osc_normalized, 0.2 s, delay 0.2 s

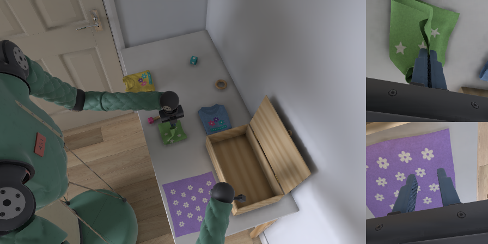R 681 -265 870, 0 0 -100, 0 -100 0, 31. L 616 199 866, 5 1 -100, 100 1 5, 2. Base. Camera 451 -537 2155, 14 49 -86, 96 -29 -1

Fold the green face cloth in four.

[0.000, 0.000, 0.000, 0.000, 0.000, 0.000, 0.43, 0.040, 0.005, -0.049, -0.005, 0.058, 0.000, 1.00, 0.000, 0.000, 0.000]
